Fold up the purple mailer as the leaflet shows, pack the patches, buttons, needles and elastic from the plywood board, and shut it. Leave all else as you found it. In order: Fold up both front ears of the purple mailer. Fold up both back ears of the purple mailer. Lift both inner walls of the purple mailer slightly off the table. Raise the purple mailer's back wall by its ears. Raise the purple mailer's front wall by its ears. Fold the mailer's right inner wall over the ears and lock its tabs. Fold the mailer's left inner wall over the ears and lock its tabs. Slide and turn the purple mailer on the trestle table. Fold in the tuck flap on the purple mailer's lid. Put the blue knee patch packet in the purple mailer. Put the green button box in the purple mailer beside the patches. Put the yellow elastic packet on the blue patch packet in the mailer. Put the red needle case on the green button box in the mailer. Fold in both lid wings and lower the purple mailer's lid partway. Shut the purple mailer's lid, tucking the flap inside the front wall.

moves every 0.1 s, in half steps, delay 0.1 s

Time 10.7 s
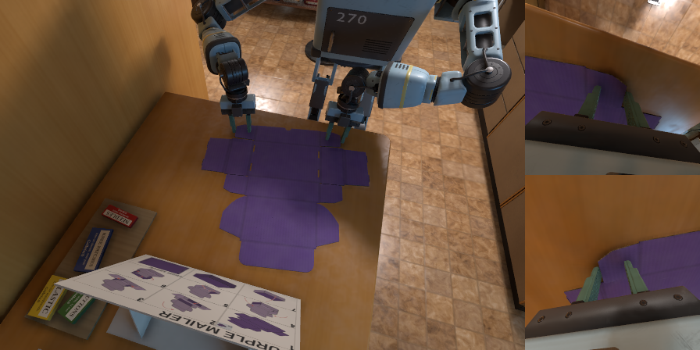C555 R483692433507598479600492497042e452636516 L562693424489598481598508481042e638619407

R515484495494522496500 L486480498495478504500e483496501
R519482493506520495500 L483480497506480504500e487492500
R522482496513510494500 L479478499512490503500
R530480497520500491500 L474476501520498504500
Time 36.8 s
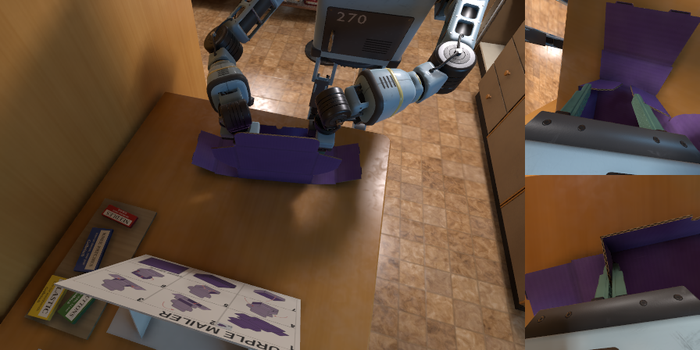C555 R485688414504592539600500491002e469635470 L544673401503596528490528405073e614612412

L502516504476500505500
L501518502473500504500
R500500500502502499500 L501520502477500502500
R500500500 L502522499487500502500
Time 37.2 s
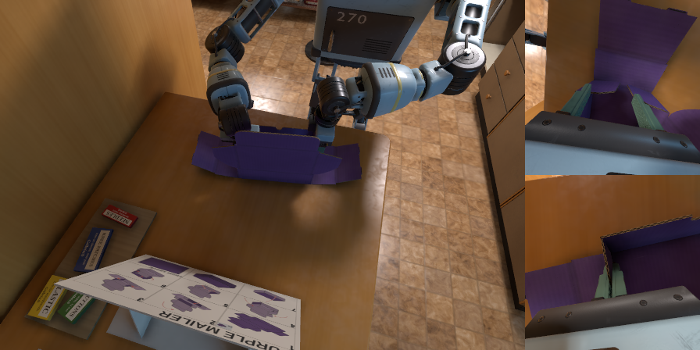C555 R485688414504591541600500491002e470633467 L544676402501600509488509401073e618611410

L502522499496500500500
hold
hold
L499510498506500499500
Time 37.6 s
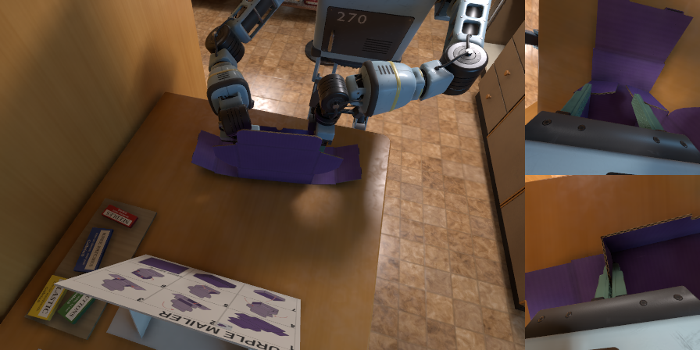C555 R485688414503591541600501490002e470633467 L544677402500600505488505401073e619611409

L497504499513500498500
L493502499
L491508500
L494514501496500500500e490498503
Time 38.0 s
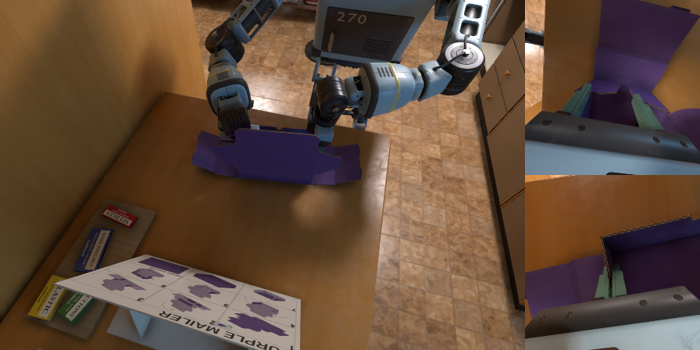C555 R485688414504591541600500490002e470634467 L543676402501599510489510401073e618612410

L497520499491500500500e498498501
L499520498494500501500
hold
hold
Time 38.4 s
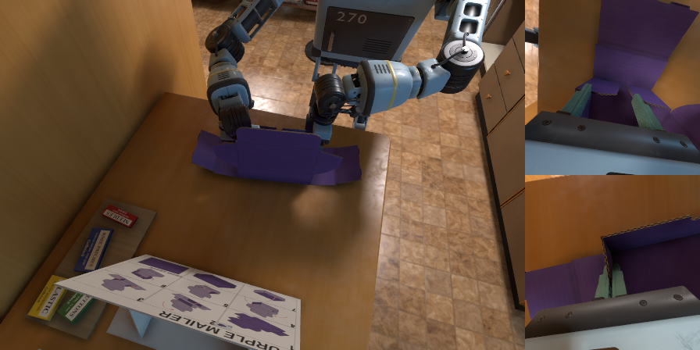C555 R485688414503591541599501490002e470634467 L542677402500600505489505401073e617610410

hold
R500500500503498496540 L497520499512500497483
R500494500503498496540 L492524502521500497500
R499472498501500497540e488478497 L493522499514500498500
R496448497499500498534e476458496
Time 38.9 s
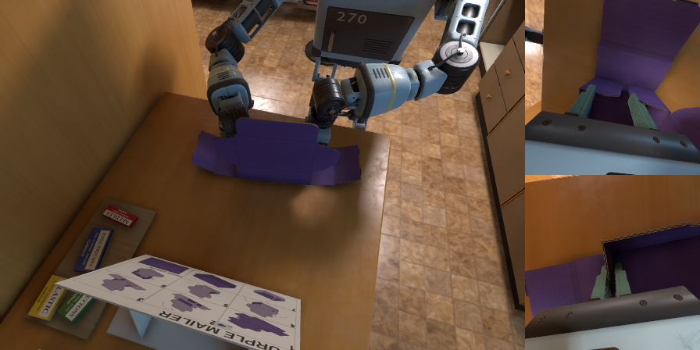C555 R485687414504591542600500491018e470633467 L541678402501599513489513402055e615612411

R486432498497500499500e467444500 L502516499
R470434497493502499500e462440509
R437458493484502499500e454442529
R404486490474502497500e453458545
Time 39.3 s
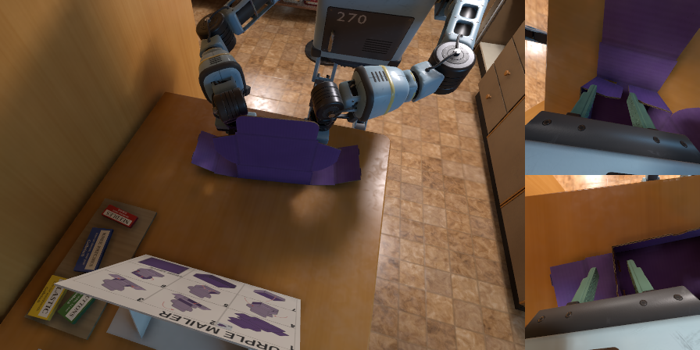C555 R482674414504592539600500491052e463622468 L540678402501599516489516402055e614612412

R391502490471502496500e459478553
R390502488471502499500e466486549
R390504488471500499500e471488547
R389502486471500499500e478492542
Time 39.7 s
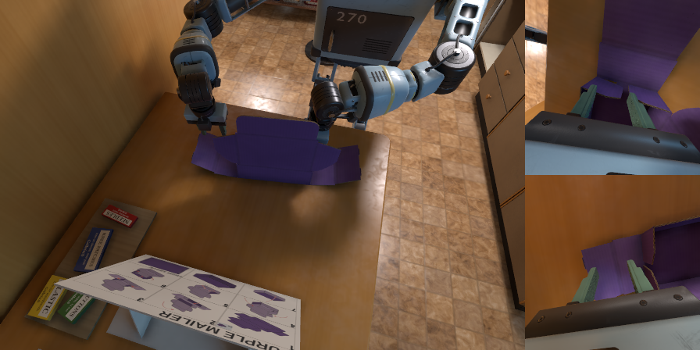C555 R460673411507598520599495490052e454616478 L540678402501599516489516402055e614612412

R390506488471502499500e485502534 L502518499
R398514491471502496500e491506527
R432540493480502494500e499512512
R471566494489502492500
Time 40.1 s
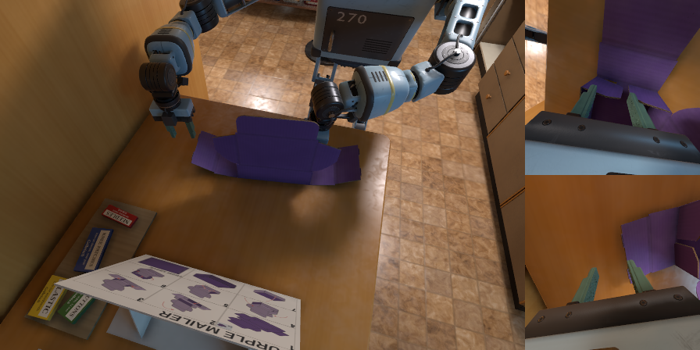C555 R437674409509600498599490491052e451616485 L540678402501599516489516402055e614612412

R495574494495500489500
R505562496497500490500
R522534496498500496500
R539506493496500500500
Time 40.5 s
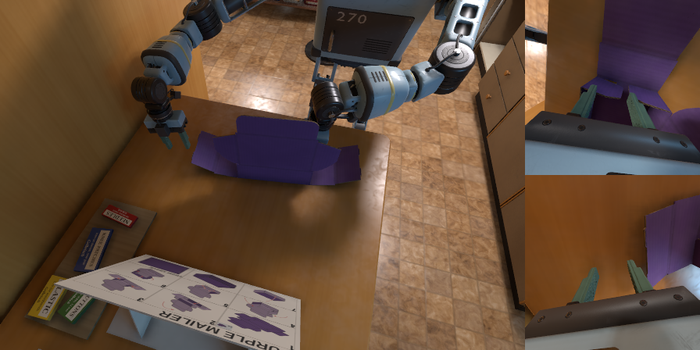C555 R434688408517598493598483491052e454621482 L540678402501599516489516402055e614612412

R546488494494502501500
R549480492495502498500
R554490492495500494500
R556502491493500495500
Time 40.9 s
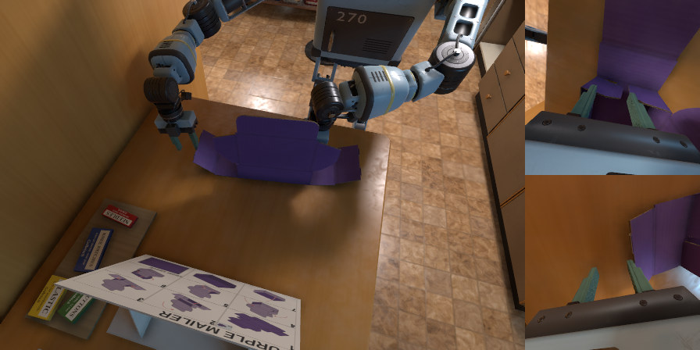C555 R443686407517598488598482490051e452622488 L540678402501599516489516402055e614612412

R556506491493500499500
R553496490494500505500
R547478491495500513500
R545462492493500519500e489480510
